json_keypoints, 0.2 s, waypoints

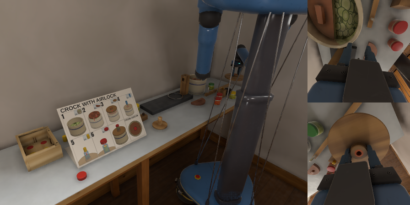R 570 -302 941, 0 0 -100, 0 -100 0, 47. L 502 42 946, 4 -2 -100, -85 -52 -3, 40. Base. Camera -969 665 1487, 88 -14 -45, -15 -99 1
{"right": {"points": [569.8, -301.3, 1061.1, 570.0, -268.5, 940.9, 570.0, -335.3, 941.3]}, "left": {"points": [497.0, 44.1, 1065.8, 476.5, 26.6, 945.1, 527.3, 57.7, 946.7]}, "base": [0.0, 0.0, 0.000]}

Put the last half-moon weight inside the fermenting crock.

{"right": {"points": [569.4, -300.8, 1062.3, 569.7, -273.0, 942.2, 569.7, -329.9, 942.5]}, "left": {"points": [449.1, 45.5, 1054.4, 427.8, 28.0, 933.9, 478.5, 59.2, 935.1]}, "base": [0.0, 0.1, 0.000]}
